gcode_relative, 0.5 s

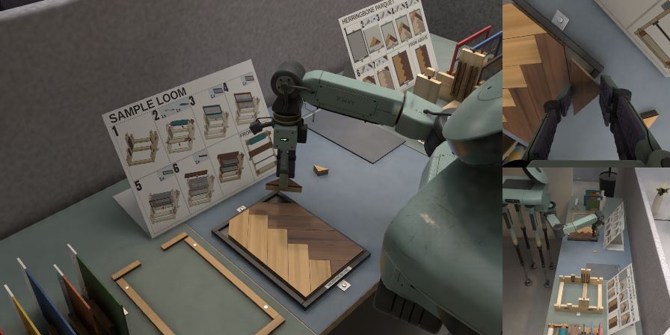R 666 -152 898, -9 9 -99, 61 -78 -13, 38. Base. Camera 16 565 1677, 58 -54 -62, -68 -73 0

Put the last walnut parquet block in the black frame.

G91 G1 X5.7 Y14.9 Z-9.9 A0.6 B-0.5 C5.6 S28.4
